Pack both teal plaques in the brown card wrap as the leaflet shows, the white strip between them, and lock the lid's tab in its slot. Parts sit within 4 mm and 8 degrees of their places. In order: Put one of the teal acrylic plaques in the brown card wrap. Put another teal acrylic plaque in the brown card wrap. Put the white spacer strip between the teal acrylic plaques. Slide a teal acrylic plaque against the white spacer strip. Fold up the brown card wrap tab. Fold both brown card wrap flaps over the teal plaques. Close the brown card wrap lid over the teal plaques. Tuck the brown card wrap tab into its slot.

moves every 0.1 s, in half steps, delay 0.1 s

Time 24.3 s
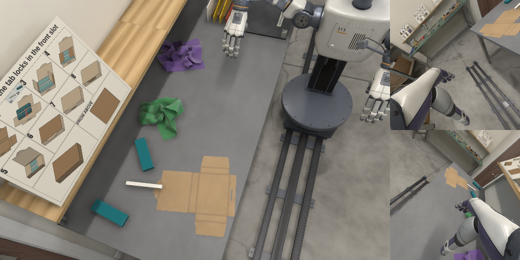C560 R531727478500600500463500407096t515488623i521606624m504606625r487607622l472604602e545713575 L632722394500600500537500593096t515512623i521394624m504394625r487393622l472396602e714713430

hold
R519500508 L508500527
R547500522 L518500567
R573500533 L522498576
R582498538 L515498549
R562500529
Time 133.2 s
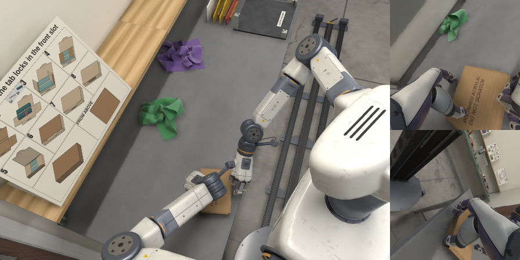C560 R521775352465593492502492400059t515510625i523584626m506585625r490540566l478539559e589685419 L489771340508599493568489428059t515487627i523414627m506411625r490460564l479460557e446690269

R470488550468502481500t500504500i500499500 L513498460524522515500t500515498i501495499m500498500e493506458
R465490547468502481500t500515498i500494499m500494499r500501498l501500498 L513500460524522515500t500508498i500501499m500502500l500500502
R459496539468506481500t500504500i500497500m500498500r500501500l501500500 L513500460524522515500t500495499i500502499m500507499
R454502532470510483500t501516497i500490499m500490498r500500498l500500498 L515500461522522516500t500498500i500502500m500502500
R449506521470514483500t500499500i500499500m500499500r500500501l500500501 L514500462522522516500t500496500i500502500m500502500e503528435
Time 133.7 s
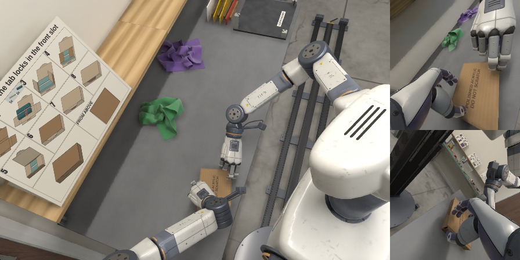C560 R514773362479592469496467406043t515520624i523578625m506579625r490541565l479539559e586692416 L492770332496599511554511417059t515489624i524414625m506417625r490460566l479461559e445692258

R444510515471518485500t500505500i500497500m500497500r500500499l500500499 L514500462524522515500t500490499i500506500m500505500r500499498l500500498e510536420
R442514509472520486500t499494501m500500501r500500501l500500501 L511502462524520515500t500496500i500504500m500505500r500500501l500500501e514538409
R439516506475522487500 L512504463524522515500i500501500m500501500r500500501l500500501e518534411
R450514503479518489500 L513510468525522513500t500491499i500506499m500505499r499500500l501500500e522532410
L511518474528522511500t500499500i500505500m500503500r499500500l501500500e526530415
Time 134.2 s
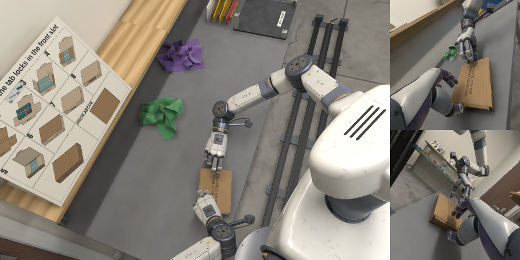C560 R500775364483585450478448418038t515521624i523574625m506575625r490540566l478539559e575702410 L494770324488594531536533413050t515485624i524419626m506420625r490460566l478461560e448700239

R491502502496504498500i500501500 L508526481530522510500t500498500i500505500m500504500e527526429
L506532485530524510500t500497500
L507528490524520509500t501487498i500505499m500505499r500500497l500500498
L504518492514512505500t500497500i500502500m500502500r501500500l501500500
L502506499506504501500t499505501i500500501m500500501l500500501
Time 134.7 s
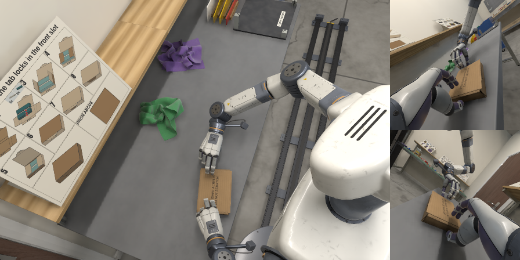C560 R498776364483584448474445420040t515520624i523575625m506575625r490540566l478539559e575703409 L496776320488584552518554418031t516473623i524427625m506427624r490460564l479461558e453705228

Lt499508501i500498501
hold
hold
hold
R501500492500502500500 L500498507500502500500
R504502485500504500500 L500498513500504500500
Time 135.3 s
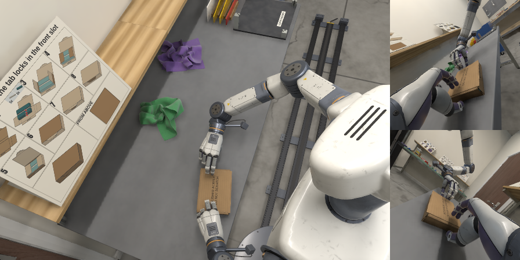C560 R498776364483584448474445420040t515520624i523575625m506575625r490540566l478539559e575703410 L496776320488584553517555418040t515481624i524425626m506426626r490460566l479461560e453705228

R504502479500506500500 L499498518500506500500
R506502481 L498500517500506500500
R504500479500506500500 L496500518500506500500
R506500481 L498500517
R504500485500504500500
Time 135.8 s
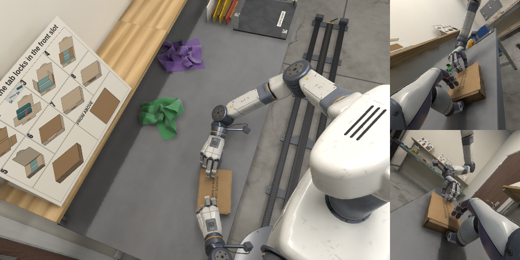C560 R499776360482584449471445421040t515519624i523575625m506575625r490540566l478539559e577703410 L496776324491584554514555417041t515481624i524425626m506426626r490460566l479461560e452704230

L499500506500502500500
Rt503503500 L500500503t501496500
Rt504504500 Lt501495500
Rt504505500
Rt505506501 Lt501494500
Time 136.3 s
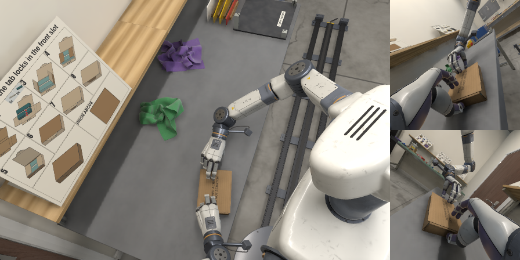C560 R499776359480584450470446421043t513516624i523575625m506575625r490540566l478539559e578703410 L496776325492584554513554417043t514484625i524425626m506426626r490460566l479461560e452704231

Lt502493500
Rt505506500
Rt505507500 Lt502493499
R500502497
R502500506t506507499 L500498493t502493499
